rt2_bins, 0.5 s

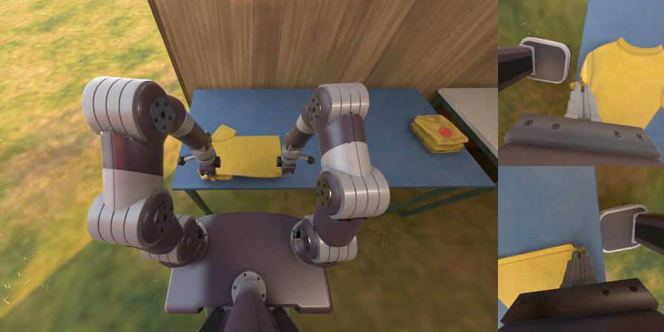R 375 -165 54, -4 0 -100, -100 1 4, 4. L 335 156 121, -1 0 -100, 100 1 -1, 4. Base. Head 0 60. Camera 8 0 755, 50 0 -87, 0 -100 0

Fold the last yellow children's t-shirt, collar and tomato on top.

0 141 128 131 128 144 129 246 166 128 138 127 139 128 240 128 128 128 128 128
